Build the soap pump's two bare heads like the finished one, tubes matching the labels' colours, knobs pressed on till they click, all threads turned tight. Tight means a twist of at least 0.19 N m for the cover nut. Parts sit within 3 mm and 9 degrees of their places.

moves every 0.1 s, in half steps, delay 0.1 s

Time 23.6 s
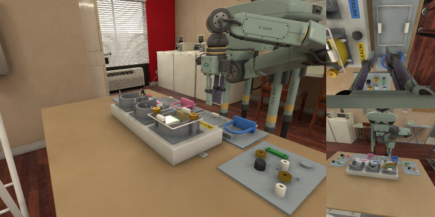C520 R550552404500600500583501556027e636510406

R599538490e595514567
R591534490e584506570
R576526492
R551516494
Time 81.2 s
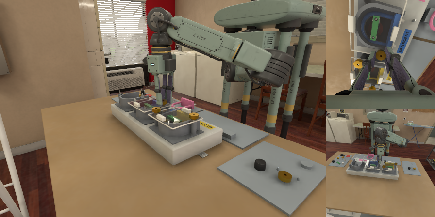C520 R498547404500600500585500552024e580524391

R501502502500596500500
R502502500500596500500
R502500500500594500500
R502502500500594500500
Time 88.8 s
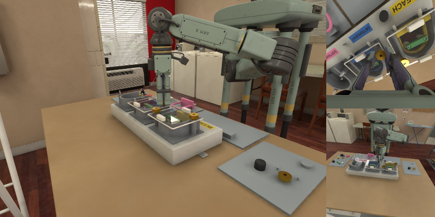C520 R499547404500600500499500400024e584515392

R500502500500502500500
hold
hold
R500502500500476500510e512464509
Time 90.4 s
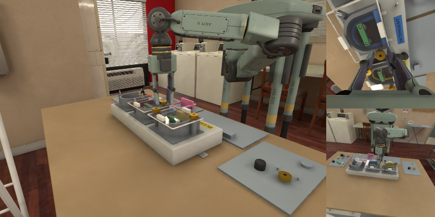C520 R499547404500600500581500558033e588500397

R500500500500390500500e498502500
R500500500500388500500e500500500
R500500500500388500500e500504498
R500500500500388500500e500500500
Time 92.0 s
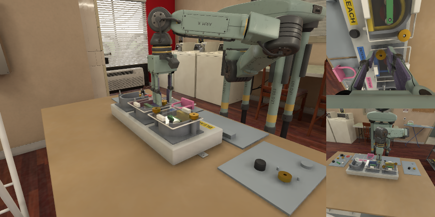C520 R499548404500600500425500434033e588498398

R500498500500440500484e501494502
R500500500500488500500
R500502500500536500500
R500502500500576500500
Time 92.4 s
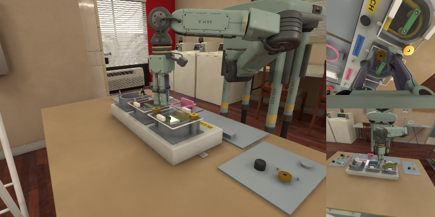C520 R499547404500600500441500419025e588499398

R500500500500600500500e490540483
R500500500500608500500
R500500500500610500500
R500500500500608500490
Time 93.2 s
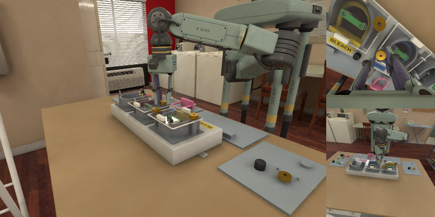C520 R499547404500600500422500563024e585510393

R500500502500610498500
R500500502500612498500e500494502
R500500502500608500500e501492502
R501500502500608500500
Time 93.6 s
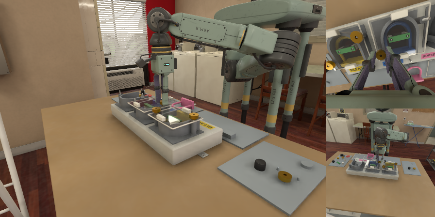C520 R499547404500600500484500599024e585509394

R501500502500610500500e502500500
R501500502500610500500e502498500
R501502502500610500500e502498500
R501502502500610500500e502498500
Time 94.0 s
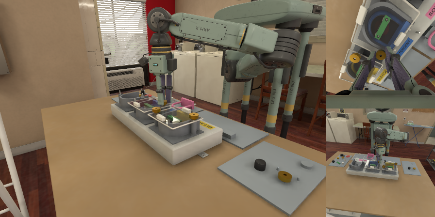C520 R498547404500600500569500573024e585510394

R501502502500612500500e500502500
R501502502500612500500e504496501
R502502500500610500500
R502502500500610500500e500500500
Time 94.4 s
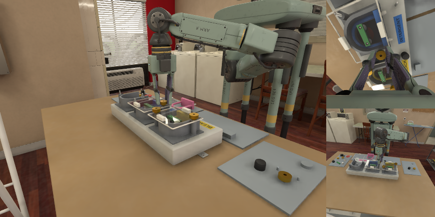C520 R498548404500600500600500508024e585510394

R502502500500612500500e502498500
R502502500500608500500e500506498
R502502500500610500500e502498500
R502502500500610500500
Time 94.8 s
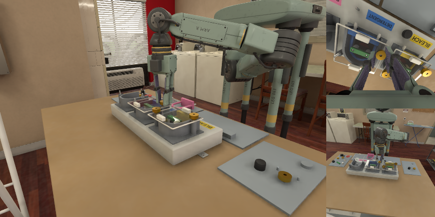C520 R498548404500600500566500424024e586509394

R502502500500608500500
R502502500500588500500
R500502500500562500500
R500502500500534500500
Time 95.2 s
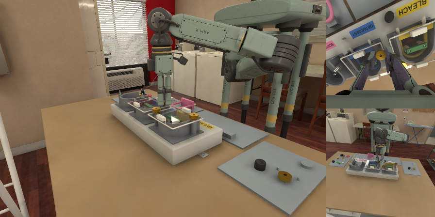C520 R499548404499600500510500401024e584514392

hold
hold
R500502500500476500510e505488503
R500502500500450500509
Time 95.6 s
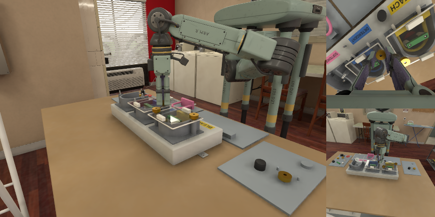C520 R499548404499600500503500400024e584513393

R500502500500422500500
R500498500500400500500
R502498499500390500500
R500500498500390500500
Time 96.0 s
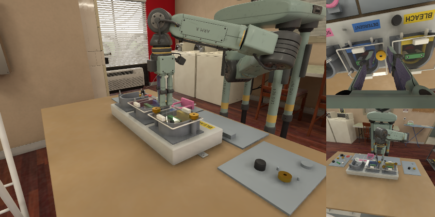C520 R499548404500600500569500428033e586508394

R500500500500390500500
R500500500500390500500e508460516
R500500500500390500500e506476510
R500498500500390500500e501492502
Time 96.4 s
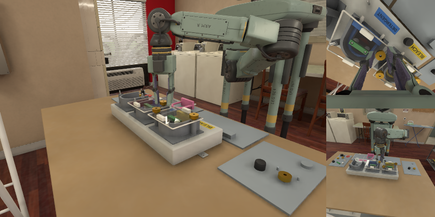C520 R499548404500600499600500492033e588501397

R500500500500390500500e501494502
R500500500500390500500e500500500
R500500500500388500500e502500500
R500500500500390500500e500504498
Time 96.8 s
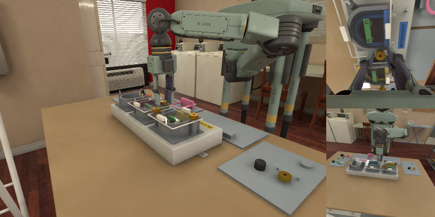C520 R499548404501600500566500575033e587500397

R500500500500388500500e502500500
R500500500500392500500e500504498
R500500500500390500500e500500500
R500500500500388500500e500504498
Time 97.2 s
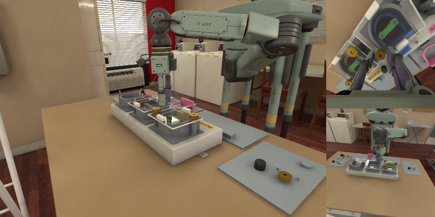C520 R499548404500600500499500600033e587501397

R500500500498388500500
R500500500500388500500e500500500
R500500500500390500500e500502498
R500500500500392500500e499506498
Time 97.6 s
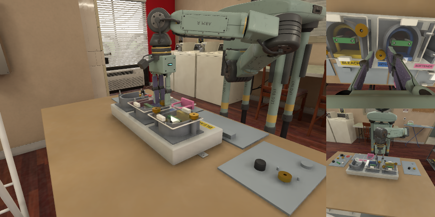C520 R499548404500600501418500557033e588500397

R500500500500392500500e502498500
R500500500500390500500e500506498
R500500500500388500500e502498500
R500500500500392500500e500504498
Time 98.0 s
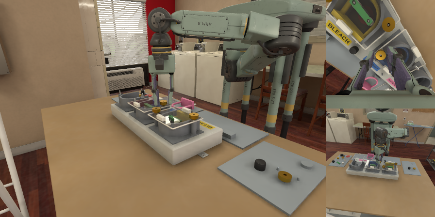C520 R499548404500600500401500488033e588501397

R500500500500392500500e501496502
R500502500500392500500
R500500500500414500500
R500498500500438500484
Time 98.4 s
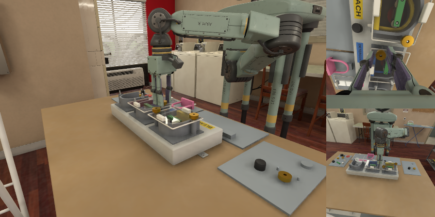C520 R499548404500600500444500417033e589497399

R500500500500488500500
R500500500500538500500e497520489
R500500500500576500500
R500500502500600500500
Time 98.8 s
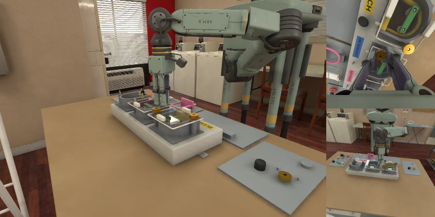C520 R499548404500600500437500423025e588499398

R500500502500612500500
R500500500500610500500
R500500500500612500490
R500500500500610498500e489538487
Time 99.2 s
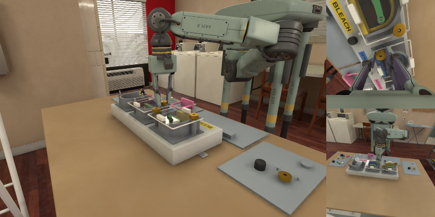C520 R499548404500600500400500494024e587507395

R500500500500610498500e493520494
R500500500500612500500e498504500
R502500500500610500500e498502500
R502500500500610500500e498494501
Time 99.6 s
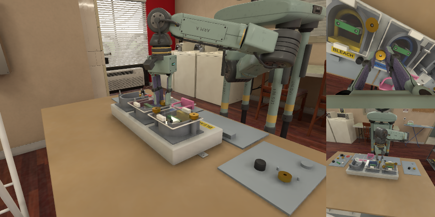C520 R499548404500600500428500570024e585510394

R500500500500610500500
R500500500500610500500e498502500
R500500500500610500500e500496502
R500500500500610500500e500500500
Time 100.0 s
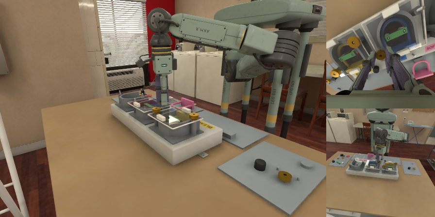C520 R499548404500600500514500599024e585509394

R500500500500608500500e502496500
R500500500500610500500
R500500500500612500500e501494502
R500500500500612500500
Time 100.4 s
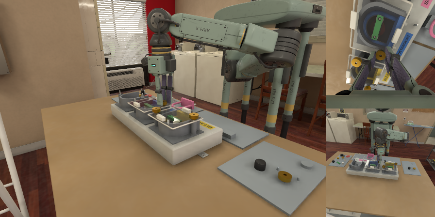C520 R499548404500600500582500557024e585509394

R500500500500612500500e500506498
R500500500500612500500e504496501
R500500500500610500500
R500500500500610500500e504496501
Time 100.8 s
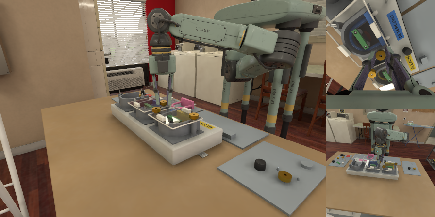C520 R499548404500600500599500488024e585510394

R500500500500610500500e504496501
R500500500500610500500e500506498
R500500500500612500500e502500500
R500500500500608500500
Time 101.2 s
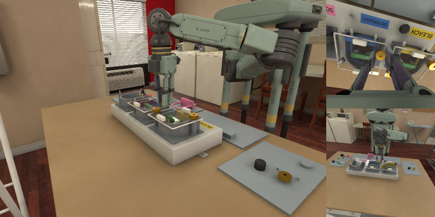C520 R499548404500600500558500418024e585510394

R500500500500588500500
R500500500500564500500
R502500500500534500500
R500500500500510500500
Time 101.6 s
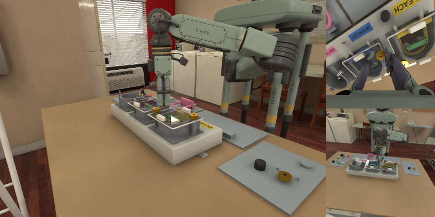C520 R499548404500600500502500400024e585513393

hold
hold
R500500500500478500510
R502500500500452500509e507484504
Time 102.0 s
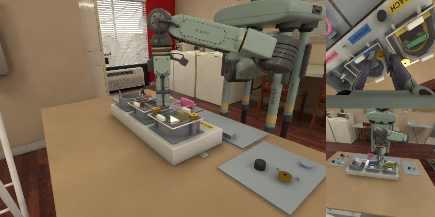C520 R499548404500600500503500400024e585513393

R502500500500426500500
R500500500500406500500
R500500500500400500500
R500500500500398500500e511464513
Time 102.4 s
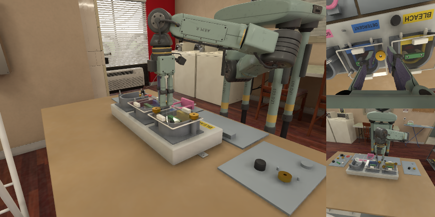C520 R499548404500600500559500419034e586507394

R500500500500396502500
R500498500500394502500
R500500500500394500500e501490504
R500500500500396500500
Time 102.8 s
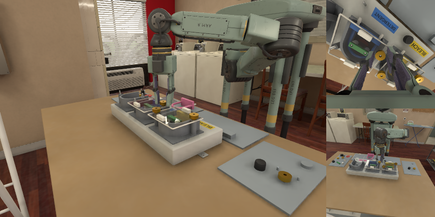C520 R499548404500600499599500484033e588501397

R500500500502396500500e500500500
R500498500500398500500e500504498
R500500500500398500500e497508497
R500502500500396500500e500504498
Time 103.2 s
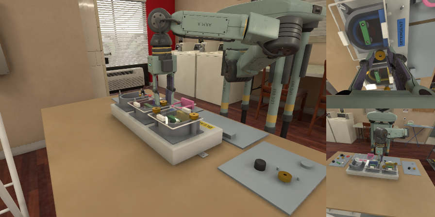C520 R499548404500600500575500566033e587501397

R500500500500396500500e501494502
R500500500500398500500e500500500
R500500500500396500500
R500500500500396500500e500502498
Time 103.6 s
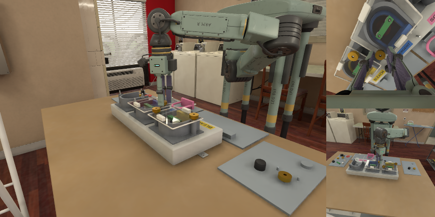C520 R499548404500600500507500600033e588500397

R500498500500394500500e500502498
R500500500500394500500e499510496
R500500498500396500500
R500500500500396500500e500500500
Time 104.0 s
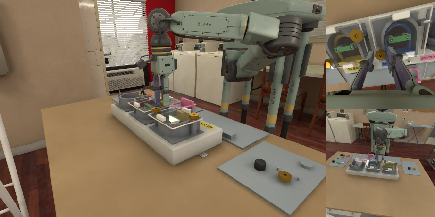C520 R499548404500600501435500576033e588501397

R500500500500396500500e500504498
R500502502500398500500
R500500500500418500500e500502500
R500498500500446500467e498516493
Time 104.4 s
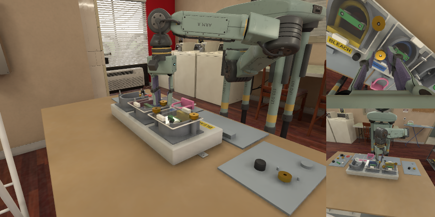C520 R499548404500600500402500520033e588501397

R500502500500492500500
R500500500500538500500
R500500500500576500500
R500500500500598500500
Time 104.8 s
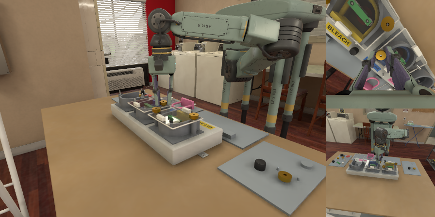C520 R499548404500600501403500525025e587505395

R500500500500610500500
R500500500500612500500
R500500502500612500500e497508497
R500500502500612500500
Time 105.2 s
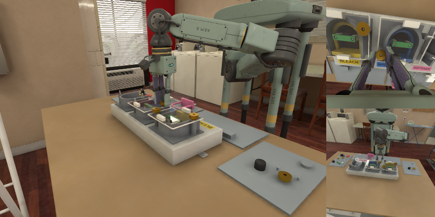C520 R499548404500600500452500588024e586509394

R500500502500610500500e500500500
R500500502500608500500e501494502
R500500502500590500500
R500500502500576500500e498496501
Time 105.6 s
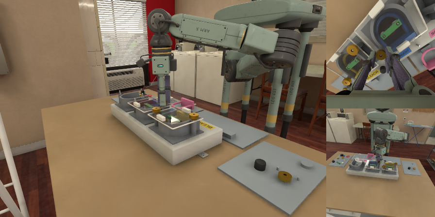C520 R499548404500600500530500596024e585510394

R500500502500568500500e503486505
R500500502500564500500
R501500502500566500500
R501500502500566500500e499512496
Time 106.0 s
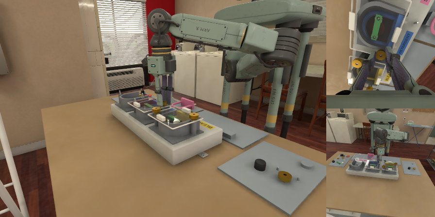C520 R499548404500600500577500564024e585510394

R501500502500564500500e503488503
R501500502500564500500
R501500502500564500500
R501500502500562500500e499510498
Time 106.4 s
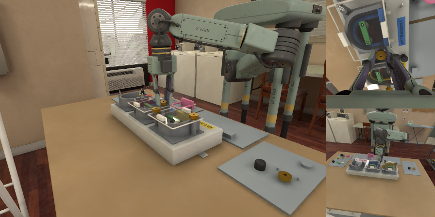C520 R498548404500600500598500521024e585510393

R500500500500500500500e500500500
hold
hold
hold
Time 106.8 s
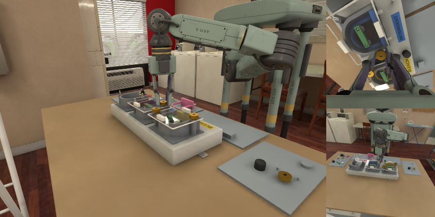C520 R498548404500600499598500520024e585510393

hold
R500500500500500500500
R500500500500512500500
R500500500500526500500
R500500500500536500500e501494502
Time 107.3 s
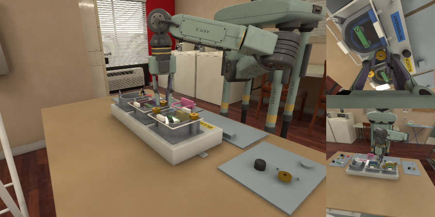C520 R498548404500600500599500512024e585511393

R500500500500538500500e507480506
R502500499500532500500
R500500498500526500500
hold
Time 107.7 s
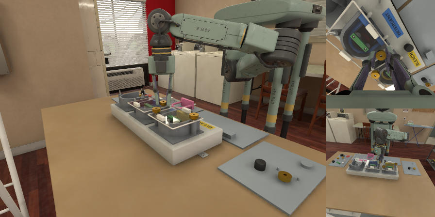C520 R498548404500600500599500489024e586509394

R500500498498506500500
hold
hold
R500500498500502500510
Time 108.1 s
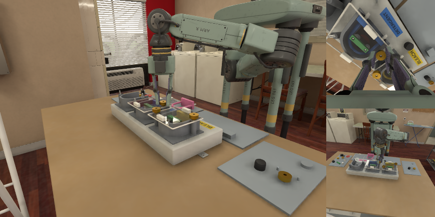C520 R498548404500600500599500487024e586509394

hold
hold
hold
hold
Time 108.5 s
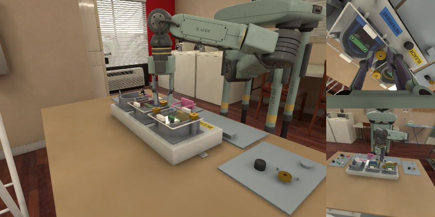C520 R498548404500600500599500487034e586509394

hold
R503476497500492500500
R511458490500482500500
R532464469500462500500
R554482447500442500500
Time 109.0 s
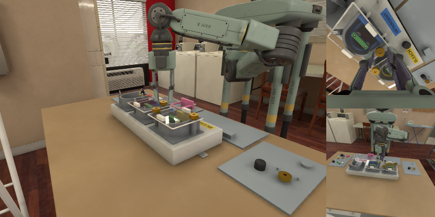C520 R502542401500600500600500502034e589506395

R568492434500432500500
R573498431500430500500
R571502431500430498500
R570502433500432498500
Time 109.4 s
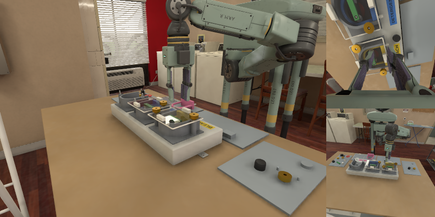C520 R515541388500600500589500546034e603504397

R570502433500432500500
R571502431500430500500
R568508432500430500500
R568516434499432498500e541490518
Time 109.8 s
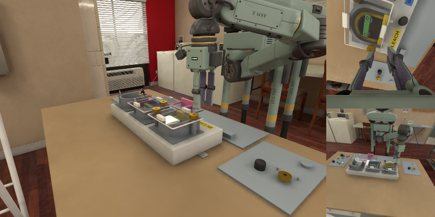C520 R532542371500600501548500588034e615503400

R567524436499432498500
R567530436498430500500
R562536439500434500500
R562540439500432500500
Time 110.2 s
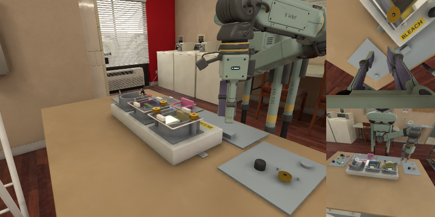C520 R546549357500600501498499600034e622503402

R562542439498432500500
R562540439498432500500
R562540439500432500500
R560540443500436500500
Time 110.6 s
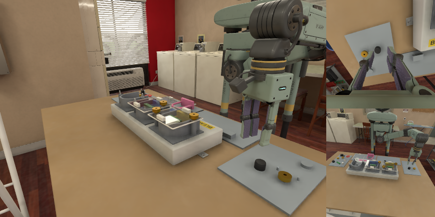C520 R558556345500600501454499589034e627506403

R548532454498448500500
R532522469498464500500
R516510483498480500500
hold
